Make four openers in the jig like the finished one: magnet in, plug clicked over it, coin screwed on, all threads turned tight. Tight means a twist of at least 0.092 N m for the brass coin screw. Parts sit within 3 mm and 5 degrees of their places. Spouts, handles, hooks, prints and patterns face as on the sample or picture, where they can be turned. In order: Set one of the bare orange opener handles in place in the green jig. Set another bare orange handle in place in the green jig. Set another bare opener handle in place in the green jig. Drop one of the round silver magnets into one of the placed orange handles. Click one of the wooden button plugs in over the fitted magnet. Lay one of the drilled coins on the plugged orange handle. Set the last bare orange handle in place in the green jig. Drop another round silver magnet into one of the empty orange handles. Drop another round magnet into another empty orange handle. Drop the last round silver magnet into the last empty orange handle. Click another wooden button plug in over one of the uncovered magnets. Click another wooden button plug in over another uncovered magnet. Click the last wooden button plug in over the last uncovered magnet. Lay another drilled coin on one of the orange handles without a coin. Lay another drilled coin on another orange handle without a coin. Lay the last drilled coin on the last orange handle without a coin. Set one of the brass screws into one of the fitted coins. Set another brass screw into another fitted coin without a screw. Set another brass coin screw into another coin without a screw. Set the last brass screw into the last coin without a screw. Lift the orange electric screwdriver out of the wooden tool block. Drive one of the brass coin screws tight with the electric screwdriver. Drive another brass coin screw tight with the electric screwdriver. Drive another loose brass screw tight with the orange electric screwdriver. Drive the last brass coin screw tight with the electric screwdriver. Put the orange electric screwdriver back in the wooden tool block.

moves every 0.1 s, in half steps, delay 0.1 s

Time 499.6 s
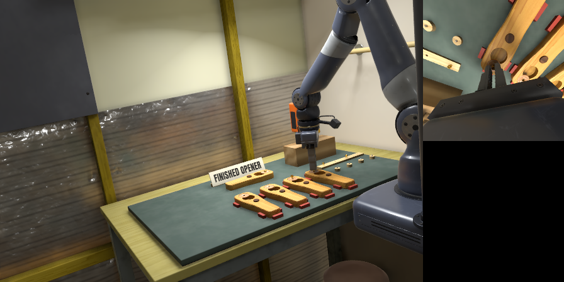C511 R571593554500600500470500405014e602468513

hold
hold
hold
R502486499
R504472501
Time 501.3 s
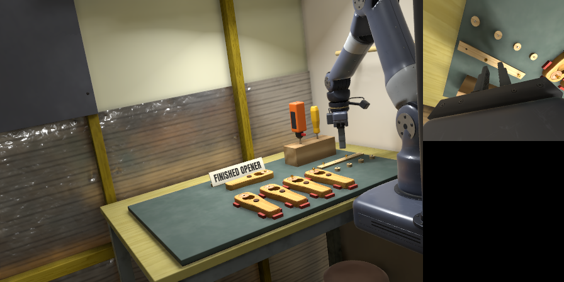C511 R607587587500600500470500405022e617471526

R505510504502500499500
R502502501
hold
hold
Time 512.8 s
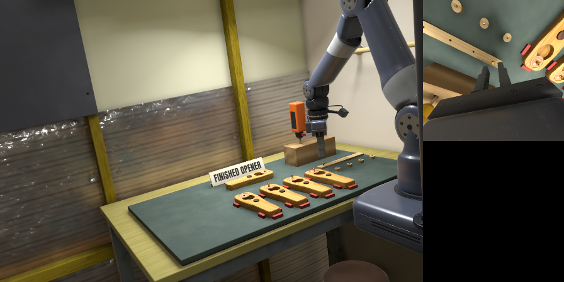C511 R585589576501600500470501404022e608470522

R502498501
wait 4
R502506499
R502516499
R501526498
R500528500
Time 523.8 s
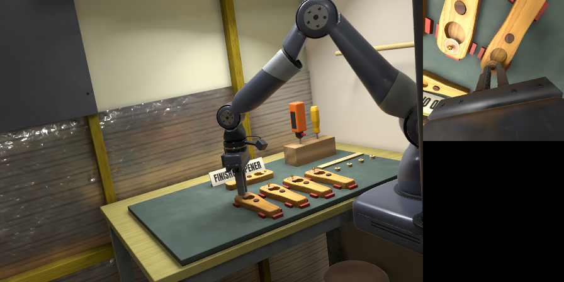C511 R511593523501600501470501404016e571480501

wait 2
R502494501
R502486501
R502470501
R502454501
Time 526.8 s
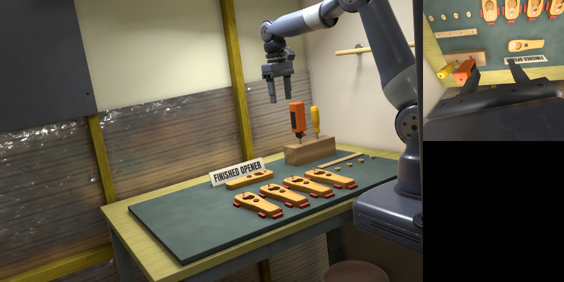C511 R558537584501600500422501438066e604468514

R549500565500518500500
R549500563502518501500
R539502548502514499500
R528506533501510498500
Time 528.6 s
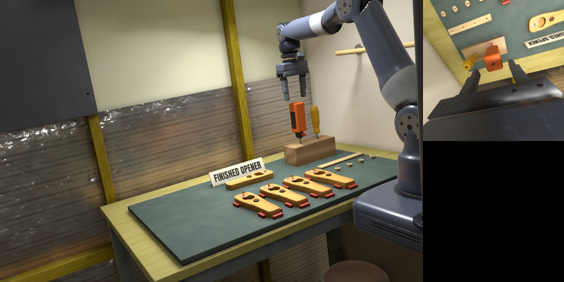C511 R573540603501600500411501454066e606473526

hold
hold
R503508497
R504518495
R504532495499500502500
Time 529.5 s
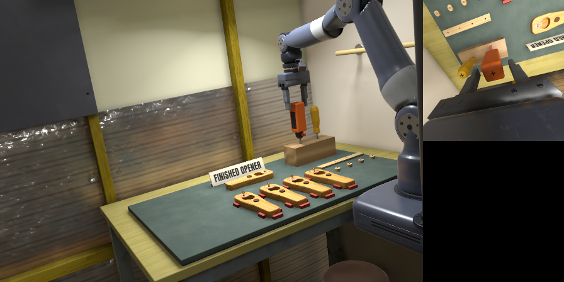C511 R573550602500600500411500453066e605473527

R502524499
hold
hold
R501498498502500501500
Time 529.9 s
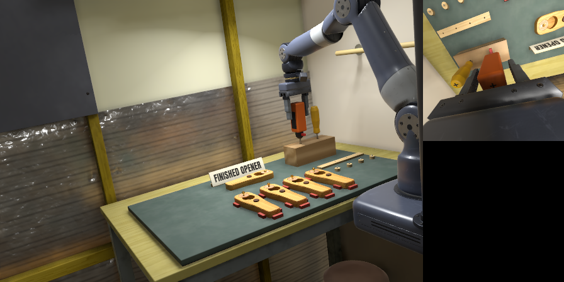C511 R573557602500600500412500453066e605474528

hold
hold
R502498501500500500460
R502498501500500500460
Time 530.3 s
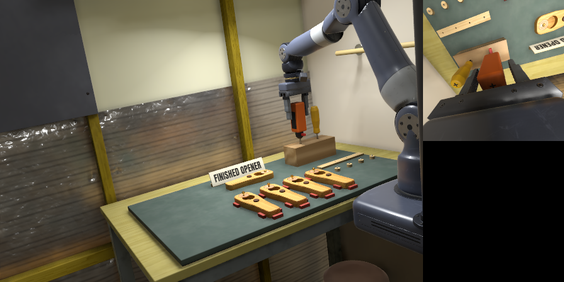C511 R573557602500600500412500453066e605474527

R502500499500500500460
R502500499500500500460
R502498499500500500460
R501498498500500500490
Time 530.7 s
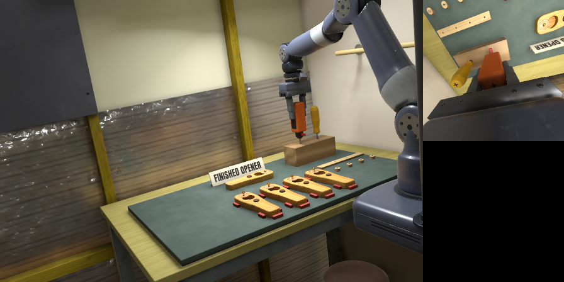C511 R573557602500600500412500453042e605474528

R501498498500500500490
R501498498500500500490
hold
R502498499
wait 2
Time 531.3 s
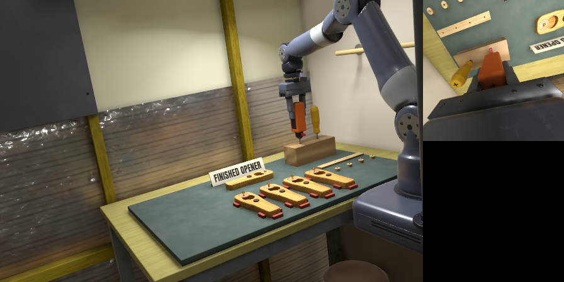C511 R573557602500600500412500453042e605474528

hold
R501490498
R501476498
R502448499
R502426499
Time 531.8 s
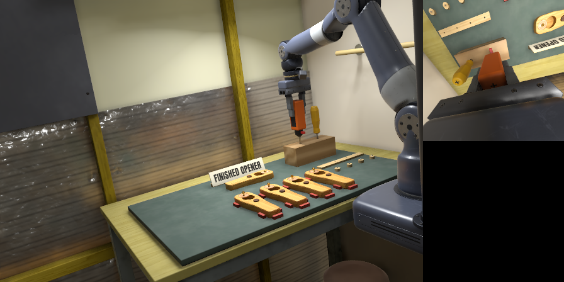C511 R573554602500600500412500453042e605474527

R502418499
R502424494
R501446480
R501474459
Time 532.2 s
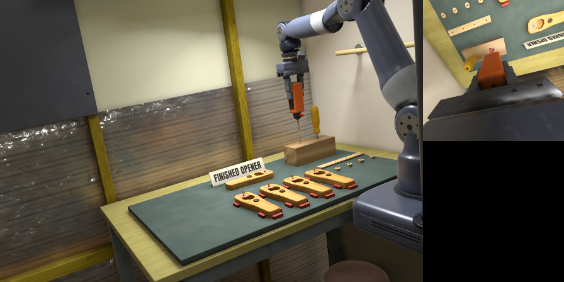C511 R573538601500600500411500454042e606472524

R500490432
R500494409
R501496397
R502498393
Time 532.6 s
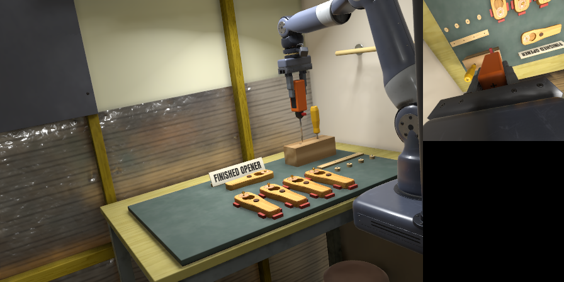C511 R572536585500600501411500453042e609466513

R501508397
R501522399
R499538411
R500550423499502498500
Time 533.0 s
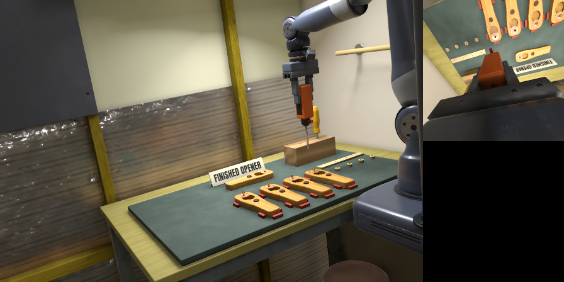C511 R571540562500600501411500453042e616461496

R502542453
R501522480500500500500
R501508496
hold
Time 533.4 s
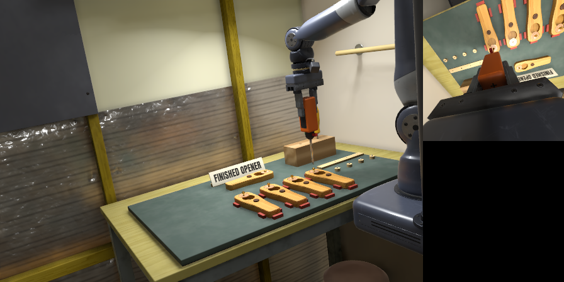C511 R571548554501600501411501454042e619460491

R502498501
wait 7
R502498501
hold
hold
R502504501
R502510501499500502500
R500510500
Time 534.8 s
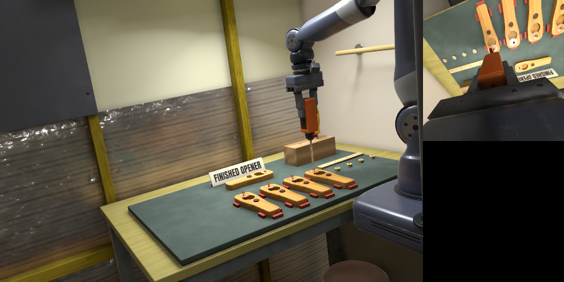C511 R571549554501600501411501454042e618460491

R500506500
R502506501
hold
R500500500
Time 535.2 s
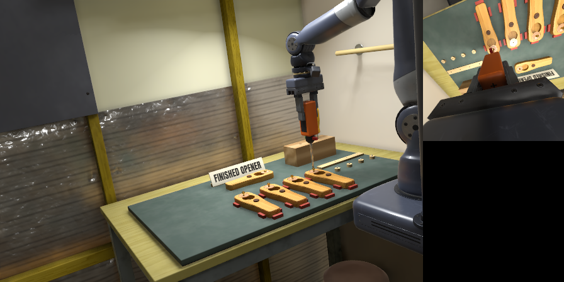C511 R571551554500600500411500454042e618460492

hold
hold
hold
R502506501
R502512501
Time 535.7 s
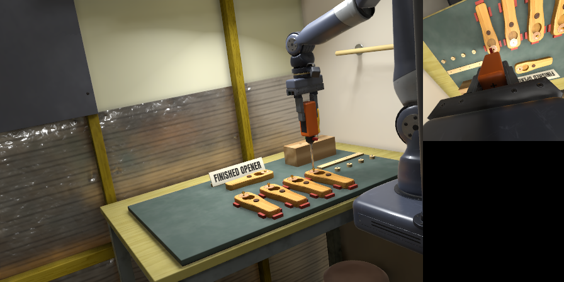C511 R571551554501600500411501454042e618460492

hold
R500514500
hold
R500516500
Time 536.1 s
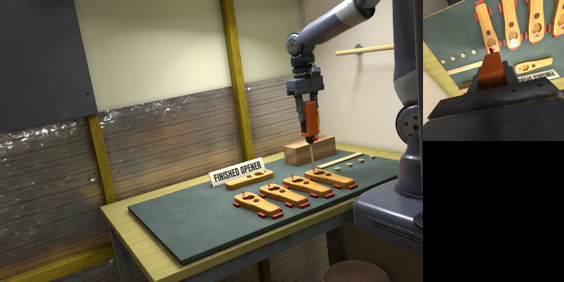C511 R571552554501600500411501454042e618460492

hold
R502516501
hold
hold
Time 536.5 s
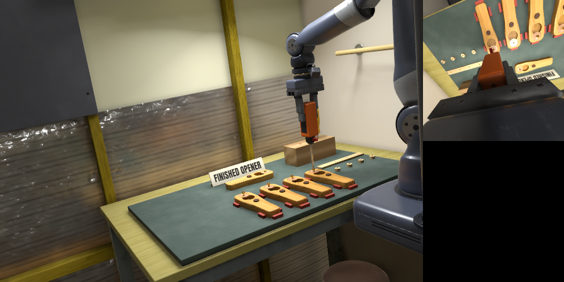C511 R571552554500600500411501454042e617460492

R500516500
hold
hold
R502514501
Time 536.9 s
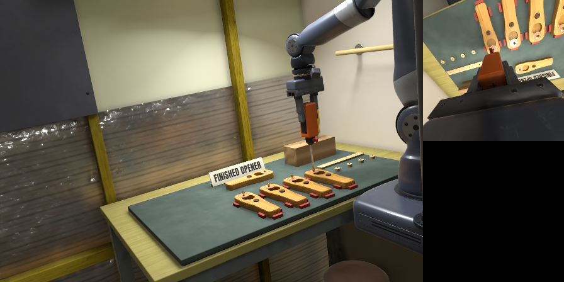C511 R571552554501600500411501454042e617460493

R502514501
R502514501
R500514500
R500514500
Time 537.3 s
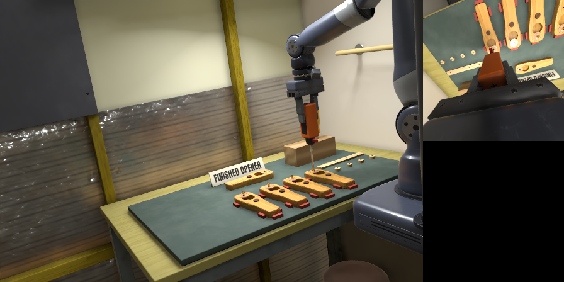C511 R571553554500600500411500454042e617460493

hold
R502514501
hold
hold
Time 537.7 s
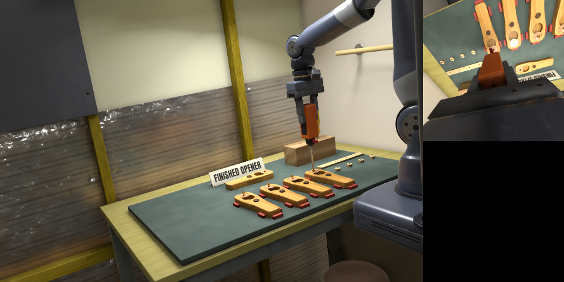C511 R571553554500600500411500454042e617460493

R500512500
hold
hold
hold
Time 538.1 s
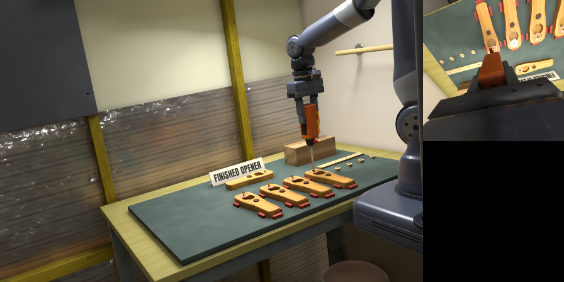C511 R571553554501600500412501452042e617460493

hold
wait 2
R502506501
R502500501499502502500
R500498500499490502500
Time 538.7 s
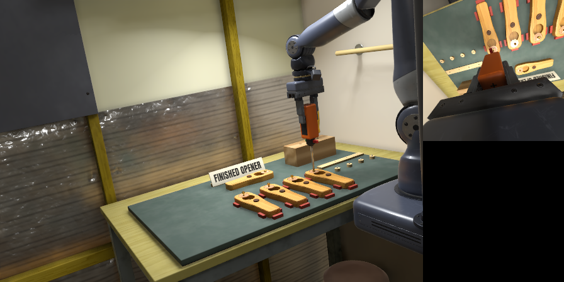C511 R571553554501600500412501452042e617460493

R500496500499478502500
R498484499499482502500
R495472496
R477474485500504500500
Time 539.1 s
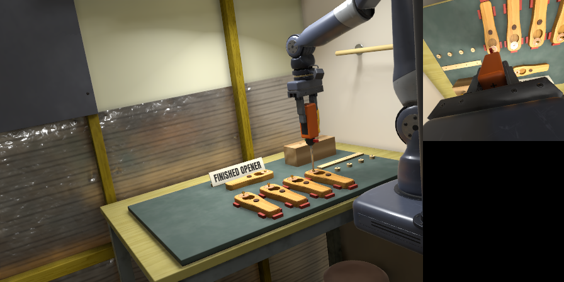C511 R571552554500600500418500443042e618460492

R453482473500510500500
R430490460500514500500
R419496455500516500500
R437498464500512500500
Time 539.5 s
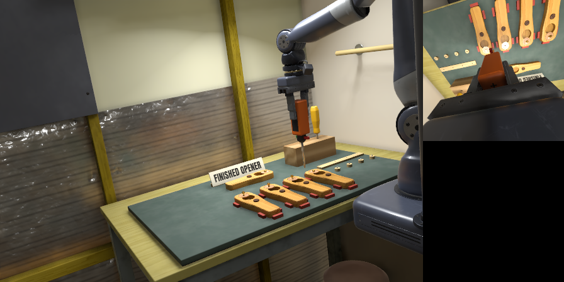C511 R561548549500600500414501448042e616460492

R464498480499506502500
R488496492
R499498498
hold
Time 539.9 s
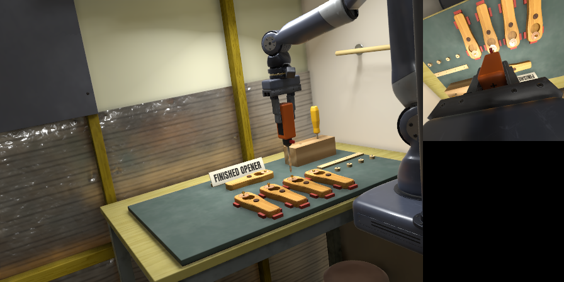C511 R551548544500600501412500453042e612461493

hold
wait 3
R502504501501500498500
R502510501
R502510501
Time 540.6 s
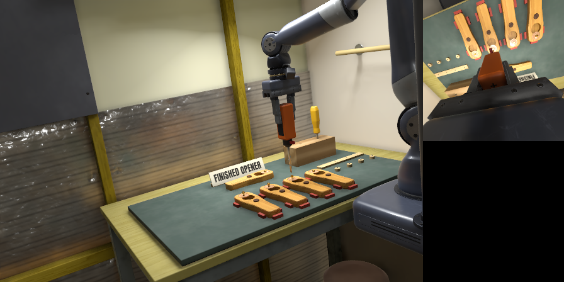C511 R551549544501600501412501453042e612461493

R502508499
R502506499
R502502501
R502502501
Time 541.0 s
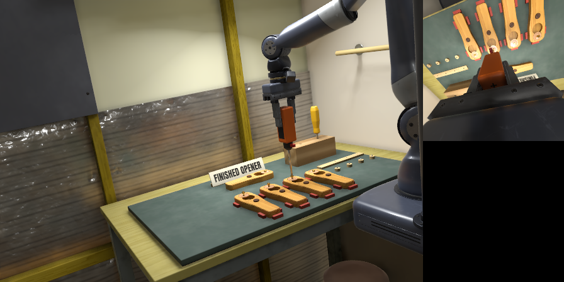C511 R551551544501600501412501453042e611461494

R502502501500502500500
hold
hold
hold
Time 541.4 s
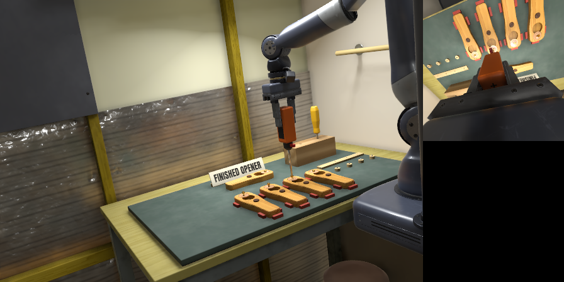C511 R551551544501600500411501454042e611461494

R502506501
R502512501
hold
R502514501
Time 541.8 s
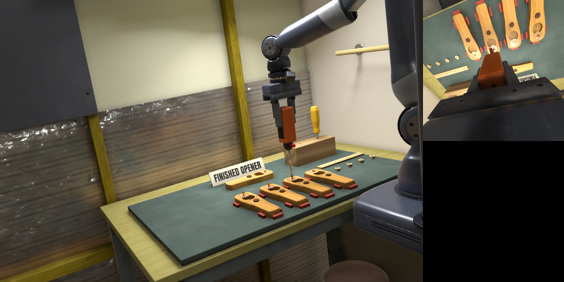C511 R551551544501600500411501454042e611461494

hold
hold
R502514501
hold
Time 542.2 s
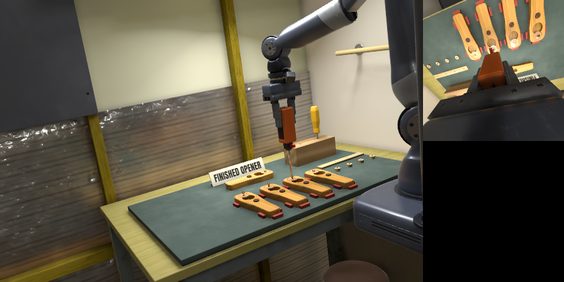C511 R551552544501600500411501454042e611461494

R502514499
R502514499
R502514501
R502514501
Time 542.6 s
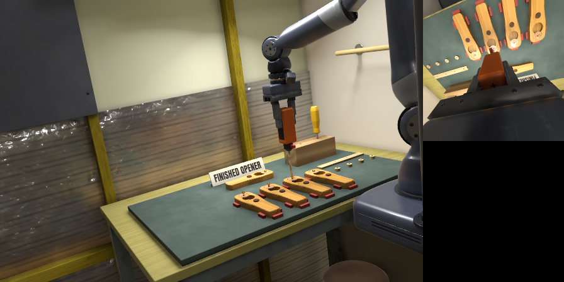C511 R551552544501600501411501454042e611461494

R502514501
hold
R502514501
hold
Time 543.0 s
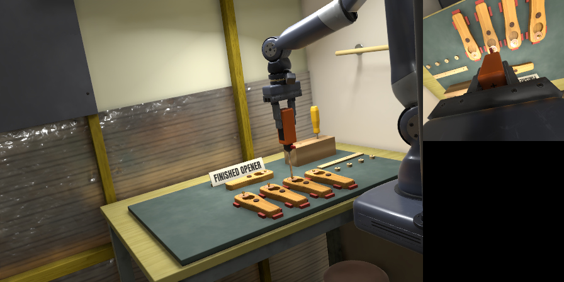C511 R551552544501600501411501454042e611461494

hold
R502512501
R502512501
R502512501
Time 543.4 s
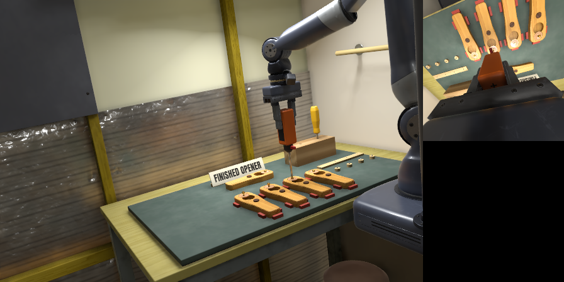C511 R551553544501600500411501454042e611461494

R502512501
R502512501
hold
hold
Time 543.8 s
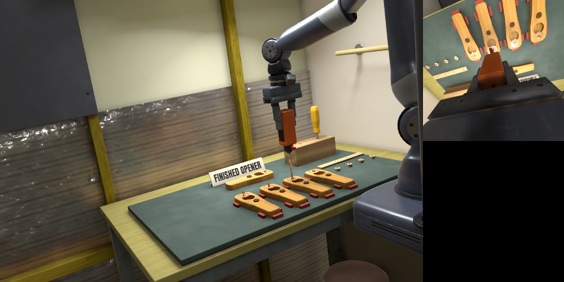C511 R551553544501600500411501454042e610461495

hold
hold
hold
hold
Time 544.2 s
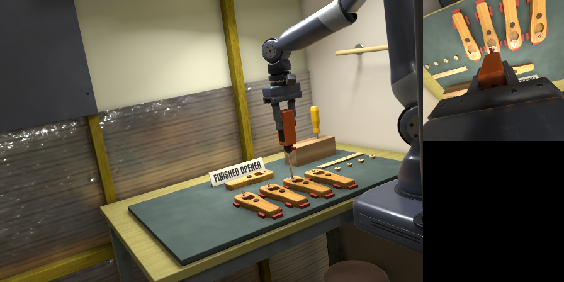C511 R551553544501600500412501453042e610462495

hold
R502504499
R502500499500502500500
R502498501500490500500
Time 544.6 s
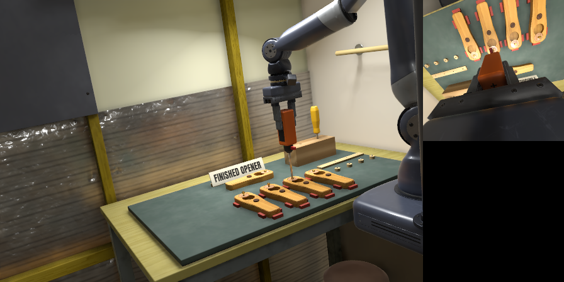C511 R551553544501600500412501452042e610461495

R502496501500480500500
R500484500500484500500
R495472496
R475472485502504501500
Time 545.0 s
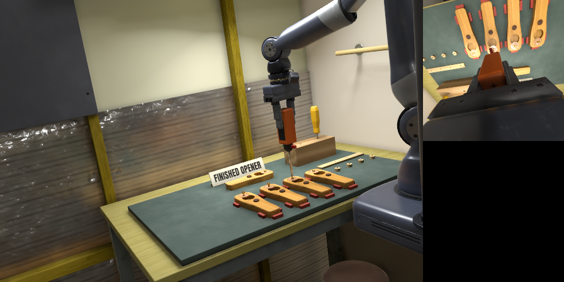C511 R551551544501600500418501443042e611461494

R452480472500510500500
R428490460500512500500
R421496456500514500500
R439498465499512502500
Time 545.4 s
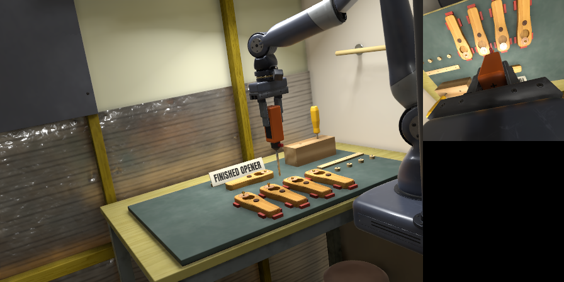C511 R539548537501600501414502450042e607462495

R466498480499508502500
R488498492
hold
hold
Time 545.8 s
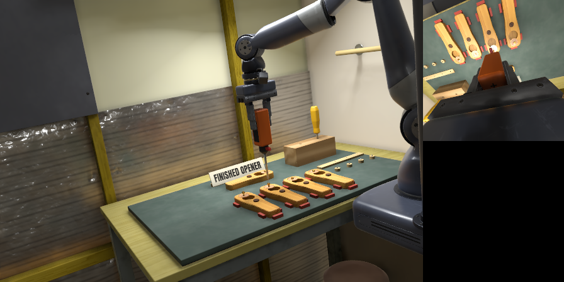C511 R531548534501600501411501454042e601464495

hold
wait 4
R502502501
R502508501
R502510501
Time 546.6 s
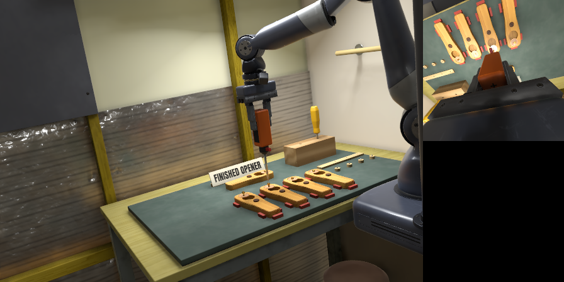C511 R531549534501600501411501454042e601464495

R502508501
R502506499
R502502499
hold
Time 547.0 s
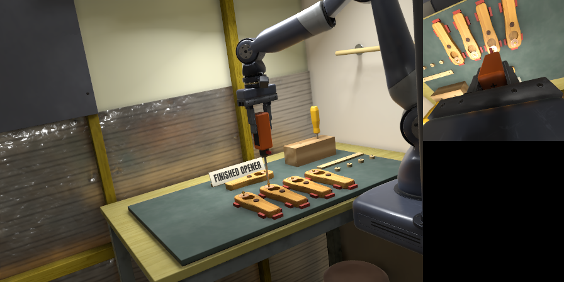C511 R531551534501600501411501454042e601464496

hold
R502506501
R502512501
hold
R502514501
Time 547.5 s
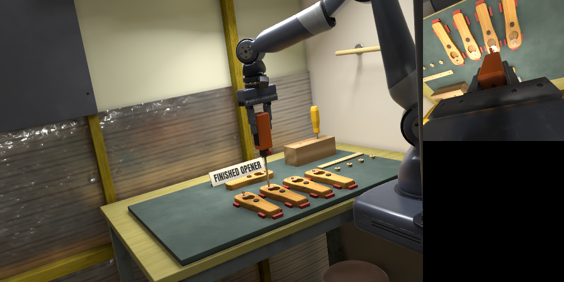C511 R531551534501600501411501454042e600464496

hold
R502514501
hold
R502514501
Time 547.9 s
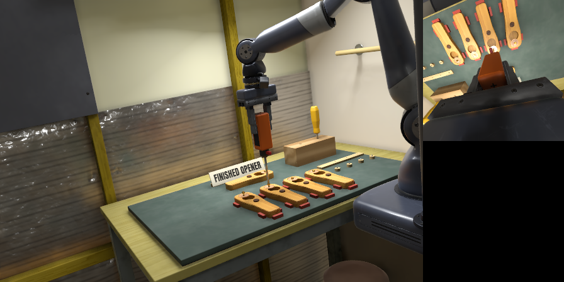C511 R531551534501600501411501454042e600464496

R502514501
R502514501
R502514501
R502514501
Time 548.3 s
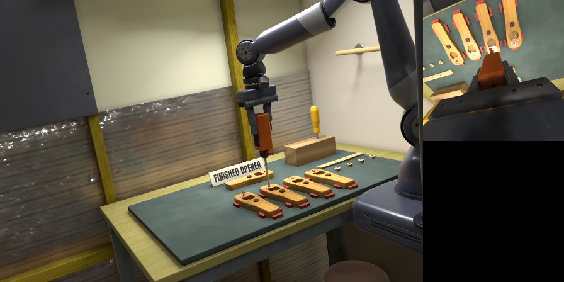C511 R531552534501600501411501454042e600464496

R502514501
R502514501
R502514501
hold
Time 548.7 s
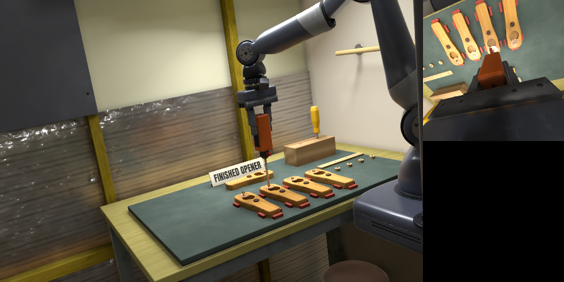C511 R531552534501600501411501454042e600464496

R502514501
hold
R502514501
hold
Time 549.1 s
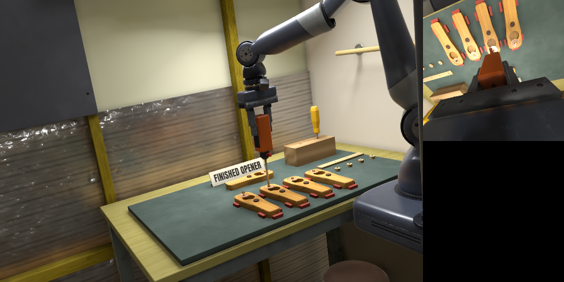C511 R531553534501600501411501454042e600464496

hold
R502512501
R502512501
hold
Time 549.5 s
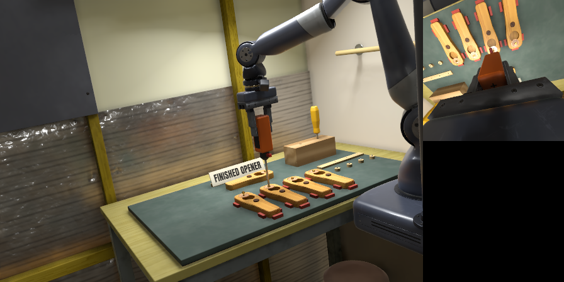C511 R531553534501600501411501454042e600464496

hold
hold
hold
hold
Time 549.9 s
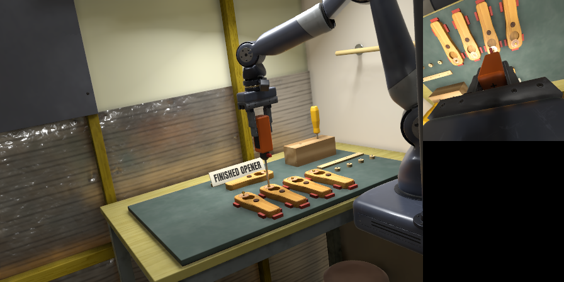C511 R531553534501600501412501453042e600464496

hold
R502504501
R502500501500502500500
R502498501500490500500
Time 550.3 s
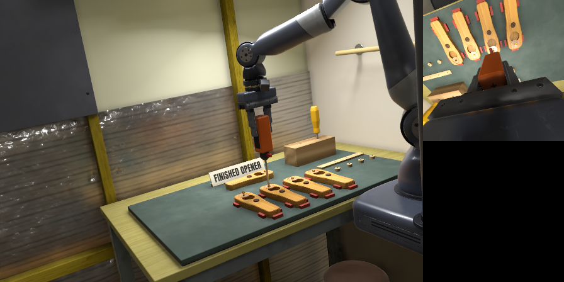C511 R531553534501600500412501452042e600464496

R502496501499480502500
R502484499499484502500
R497470497
R475472485500504500500
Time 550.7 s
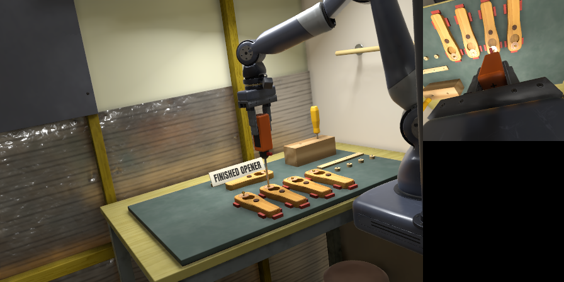C511 R531551534500600500418500443042e600464496

R450482472500510500500
R428492460500512500500
R419494455500514500500
R437498464500512500500
